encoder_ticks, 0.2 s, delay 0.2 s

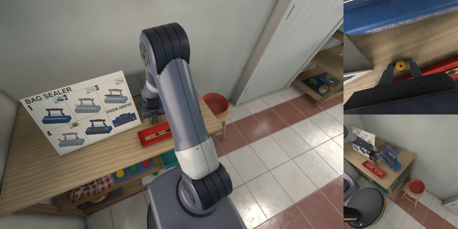R joints -6 47 98 0 35 -167, 475 41 15, 0 0 -100, -13 -99 0, 42. Torso joints 488. Base. Head -22 54. Camera 9 127 724, 54 -22 -81, -37 -93 0
1983,2588,3160,2043,2442,152,42,488,0,0,2048,1801,2667

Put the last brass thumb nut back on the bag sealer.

1986,2588,3162,2049,2438,143,4,488,0,0,2048,1801,2667
